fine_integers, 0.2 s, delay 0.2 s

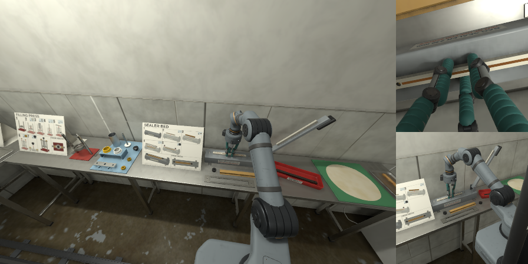R 673 42 76, 0 0 -100, -50 87 0, 25. Camera 25 180 776, 77 10 -63, 13 -99 0
67315,4249,7621,-8065,30349,14,2495

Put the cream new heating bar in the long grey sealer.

67316,4251,7622,-8038,30357,15,3647
